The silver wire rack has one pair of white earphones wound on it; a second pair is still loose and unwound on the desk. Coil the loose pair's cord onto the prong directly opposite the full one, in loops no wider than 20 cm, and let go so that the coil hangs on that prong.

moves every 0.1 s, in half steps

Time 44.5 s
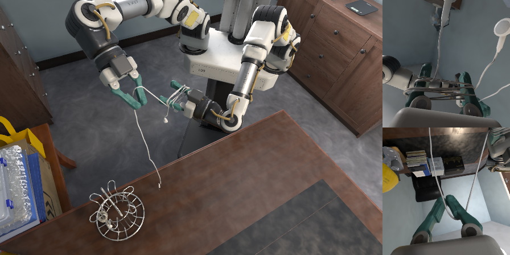C555 R480602336554564445572500570000e494592428 L491626367410491543457500410054e565595411

R542460603520500518500 L530498476
R555486602515498513500 L517498491
R564506601510498509500
R560526600
R552542599
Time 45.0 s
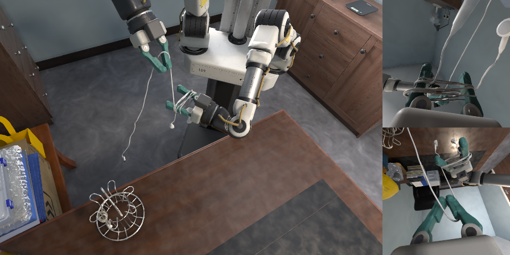C555 R493599361546574451572501569000e509573453 L495626363410491543457500410054e566596409

R545560593
R542574584 L498498501500500500500
R533578571 L483500507
R526580558 L466500517
R519576539 L451498525
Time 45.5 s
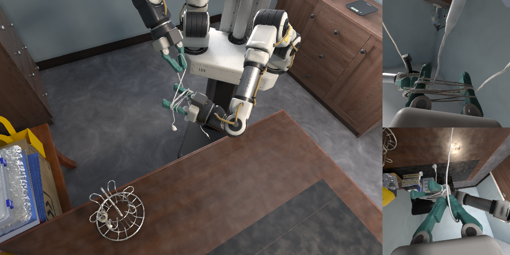C555 R502618379546574451572501569000e511570476 L492626365410491543456500410053e565597409

R515566521502498499522 L446498526
R511540512 L461498518
R510516509
hold
hold
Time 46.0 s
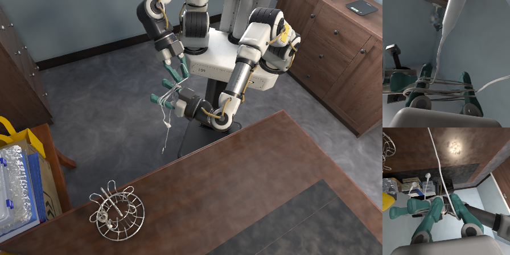C555 R502627381546574450573501569018e511570477 L484626369410491543457500410052e563597411

hold
R505496504500498500505
R500488508
R496480520500498500515
R486480540
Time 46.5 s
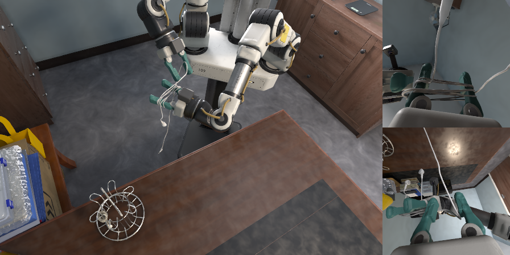C555 R503625384547574452571500570041e511570479 L484626368410491543457500410054e562597411

R476492551500500500513
R464526543497500497500
R453562523492500493508
R449586495489500488500
R452594473486500483507
